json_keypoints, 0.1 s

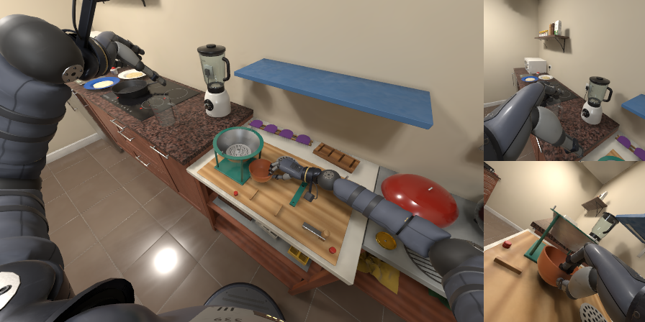R 584 -45 931, 24 52 -82, 39 72 57, 1, tips 15 37 124, 24 52 126, 7 53 125, -10 43 56, -22 42 51. L 537 318 1350, 72 -28 -63, -59 -73 -34, 96, tips 15 12 123, 21 -106 124, 4 -106 125, -13 -107 122, -28 -104 102. Base. Camera 129 13 1482, 68 11 -73, 17 -99 0
{"right": {"points": [555.0, -107.9, 1029.5, 579.5, -53.0, 925.1, 587.7, -38.0, 937.0], "thumb": [15.0, 36.9, 123.6], "index": [23.7, 52.1, 125.6], "middle": [7.0, 53.4, 125.0], "ring": [-9.9, 42.9, 56.1], "little": [-21.7, 41.6, 50.8]}, "left": {"points": [450.2, 352.0, 1426.0, 502.3, 275.7, 1330.0, 570.8, 360.3, 1370.0], "thumb": [15.0, 12.0, 123.1], "index": [21.1, -105.6, 124.2], "middle": [4.0, -106.2, 125.3], "ring": [-12.6, -106.9, 121.5], "little": [-28.2, -104.4, 102.2]}, "base": [0.0, 0.0, 0.000]}

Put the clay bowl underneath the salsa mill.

{"right": {"points": [569.1, -83.7, 1027.9, 592.9, -29.2, 923.2, 600.9, -14.7, 934.5], "thumb": [17.7, 52.7, 117.6], "index": [22.0, 45.4, 123.1], "middle": [5.8, 44.5, 120.0], "ring": [-10.1, 42.4, 55.9], "little": [-21.0, 40.8, 51.5]}, "left": {"points": [450.1, 352.4, 1425.9, 502.2, 276.0, 1330.0, 570.8, 360.6, 1370.0]}, "base": [-0.1, 0.0, 0.000]}
